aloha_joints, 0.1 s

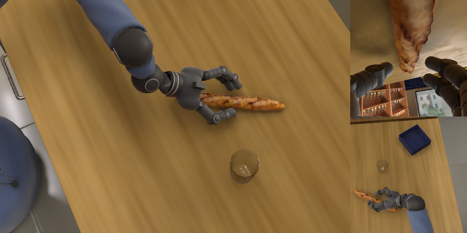R joints 96 -18 89 121 63 -42 139, 728 -687 41, 64 -48 -60, 71 68 21, 49, tips 0 -36 176, 15 35 178, -15 35 178. Torso joints 531. Camera 224 -1089 1454, 24 30 -92, 76 -65 -2
[1.667, -0.323, 1.560, 2.113, 1.094, -0.731, 2.421, 0.32, 0.000, -0.036, 0.176, 0.015, 0.035, 0.178, -0.015, 0.035, 0.178, 0.531]

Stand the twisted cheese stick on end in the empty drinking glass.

[1.647, -0.322, 1.570, 2.107, 1.072, -0.752, 2.444, 0.31, 0.000, -0.034, 0.176, 0.015, 0.034, 0.178, -0.015, 0.034, 0.178, 0.531]
